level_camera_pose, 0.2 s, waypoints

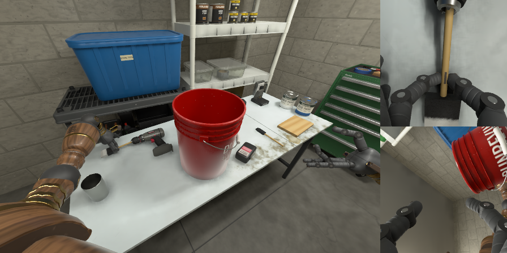R 469 345 369, -76 -31 57, -51 83 -22, 60, tips 0 -39 145, 23 102 129, 0 39 146, -23 102 130. L -441 646 624, 20 96 18, 49 6 -87, 3, tips 0 12 144, 23 -85 142, 0 -8 146, -23 -83 143. Head 15 38. Camera 1411, 0 61 79, 100 0 0
R617586342424469557449583478060t500500500i500500500m500500500r500500500 L390661406520596518549506413003t500500500i500500500m500500500r500500500 E500500

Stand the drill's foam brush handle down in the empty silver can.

Rr500499500 L385661404520596518549506413000t500482491i500504502m500529483r500504502
